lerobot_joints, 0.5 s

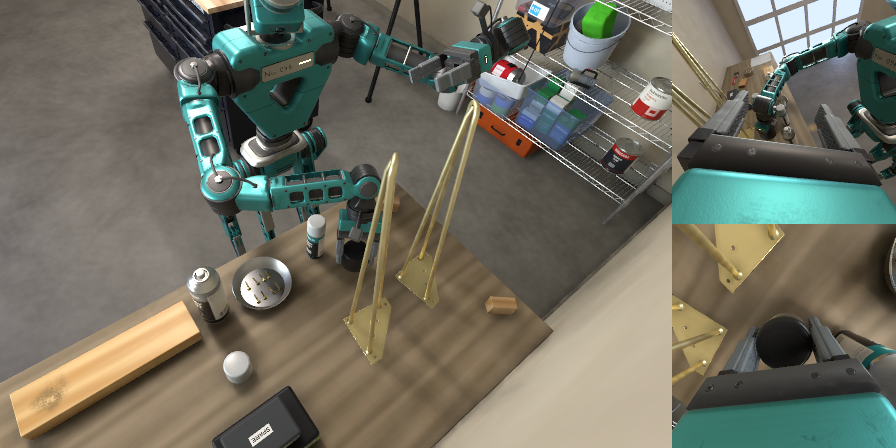R joints 77 20 -78 83 -121 99 97, 544 -100 60, 25 -19 -95, -62 -79 0, 66. L joints 74 39 -27 87 -48 90 -63, 430 134 404, -17 -95 -27, -87 27 -41, 94. Torso joints 224. Camera 886 -490 871, -44 41 -80, 60 80 8
{"right_j1.pos": 77.4, "right_j2.pos": 19.6, "right_j3.pos": -78.1, "right_j4.pos": 83.2, "right_j5.pos": -120.9, "right_j6.pos": 98.6, "right_j7.pos": 97.5, "right_grip.pos": 71, "left_j1.pos": 73.5, "left_j2.pos": 39.5, "left_j3.pos": -26.9, "left_j4.pos": 87.4, "left_j5.pos": -48.0, "left_j6.pos": 89.7, "left_j7.pos": -62.6, "left_grip.pos": 100, "t1.pos": 224.1}

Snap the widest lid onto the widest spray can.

{"right_j1.pos": 86.7, "right_j2.pos": 33.5, "right_j3.pos": -75.4, "right_j4.pos": 93.5, "right_j5.pos": -110.5, "right_j6.pos": 102.6, "right_j7.pos": 87.5, "right_grip.pos": 60, "left_j1.pos": 73.6, "left_j2.pos": 39.4, "left_j3.pos": -26.9, "left_j4.pos": 87.4, "left_j5.pos": -48.0, "left_j6.pos": 89.7, "left_j7.pos": -62.5, "left_grip.pos": 100, "t1.pos": 223.8}
